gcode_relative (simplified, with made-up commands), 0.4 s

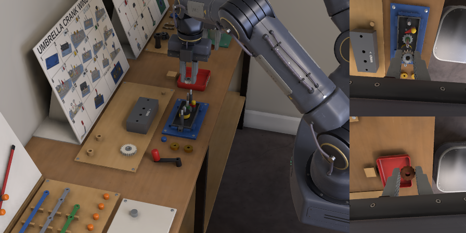R 494 -353 110, 0 0 -100, -100 -3 0, 26. L 500 -112 132, 0 0 -100, -100 -4 0, 19. Base. Camera 147 1218 1010, 23 -77 -59, -96 -29 1

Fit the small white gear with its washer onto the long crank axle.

T1 G91 G1 X0.0 Y0.0 Z0.0 A0.0 B0.0 C0.0 S16.7
T2 G91 G1 X0.2 Y-0.9 Z-14.7 A0.0 B0.0 C-0.3 S9.7
